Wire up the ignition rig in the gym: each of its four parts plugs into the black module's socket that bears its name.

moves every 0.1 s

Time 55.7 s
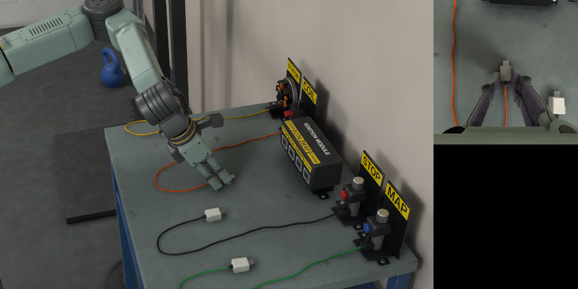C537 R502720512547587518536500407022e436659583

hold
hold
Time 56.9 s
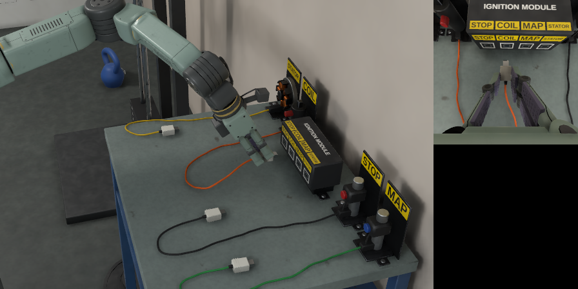C537 R526709520547587516531500405021e438658579

R512501503
R506501502
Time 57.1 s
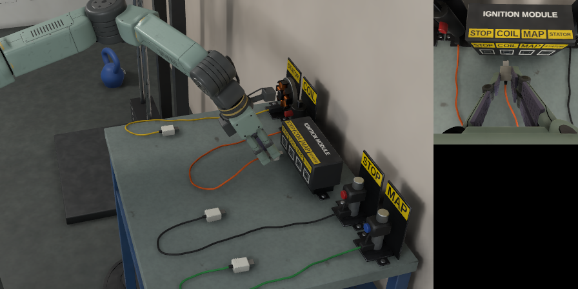C537 R529709520547587515531500405021e439658578

R503500501
hold
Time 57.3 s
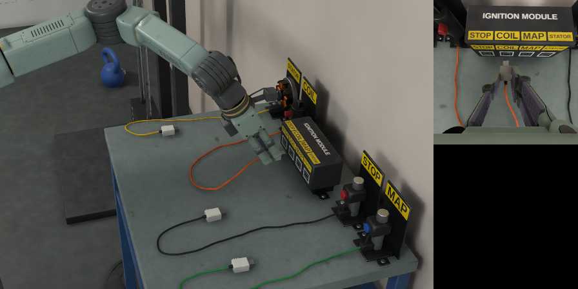C537 R529709521548587515531500405021e439658578

hold
hold
R502500500500500502500
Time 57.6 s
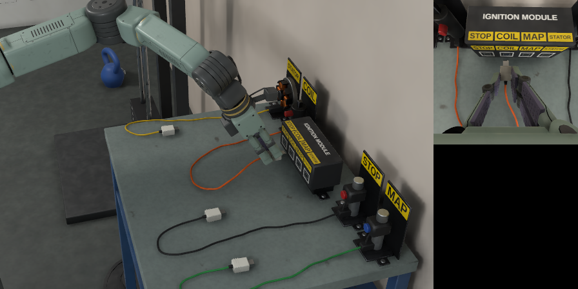C537 R530709521548587515531500405021e439658577

R505500501499500503500
R507500501
